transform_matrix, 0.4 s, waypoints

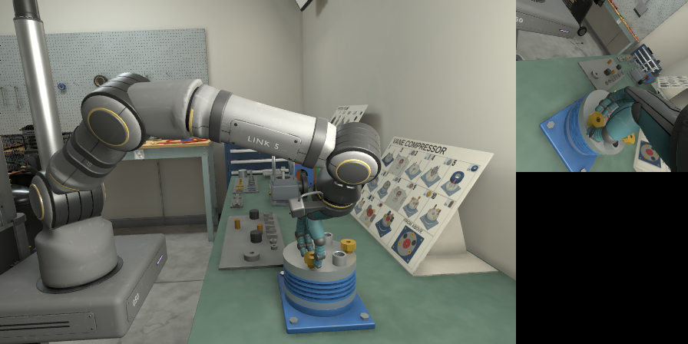R 505 -84 121, 2 0 -100, -22 98 -1, 28, tips 13 20 105, 20 60 105, 5 60 105. Base. Camera 407 -560 368, 2 98 -20, 100 -3 -4
matrix: -0.976 -0.216 0.015 0.505 -0.216 0.976 -0.003 -0.084 -0.014 -0.007 -1.000 0.121; gripper: 0.028; thumb: 0.013 0.020 0.105; index: 0.020 0.060 0.105; middle: 0.005 0.060 0.105
base: 0.000 0.000 0.000

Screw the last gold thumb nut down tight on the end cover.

matrix: -0.883 -0.469 0.003 0.504 -0.469 0.883 0.000 -0.084 -0.003 -0.002 -1.000 0.119; gripper: 0.021; thumb: 0.013 0.019 0.105; index: 0.020 0.051 0.106; middle: 0.005 0.052 0.106
